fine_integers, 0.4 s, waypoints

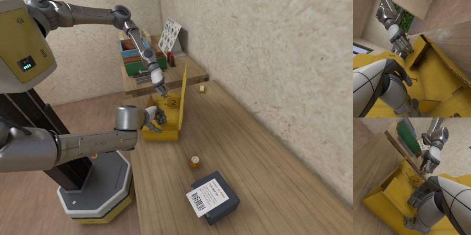R 611 -121 95, 38 12 -92, 5 99 15, 30, tips 15 27 134, 24 73 135, 7 73 135, -11 74 132. L 632 113 103, 46 -11 -88, -6 99 -15, 20, tips 16 -25 122, 18 -75 124, 7 -47 80, -11 -43 71. Base. Camera 718 -643 614, -4 74 -67, 100 0 -6
61094,-12090,9475,1152,27470,1887,2983,1473,2732,13420,2430,7348,13528,658,7322,13486,-1104,7422,13153,63248,11301,10297,-1343,26537,-1864,1961,1555,-2527,12194,1757,-7487,12357,667,-4729,7967,-1101,-4317,7097,0,0,0

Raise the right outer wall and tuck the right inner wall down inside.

61132,-12192,9225,1144,27497,1839,2740,1466,2893,13433,2530,7153,13531,655,7329,13483,-1107,7451,13179,62077,11203,11849,-5192,26772,-2102,1870,1624,-2588,12198,1755,-7469,12347,667,-4733,7982,-1105,-4366,7052,-4,-2,2
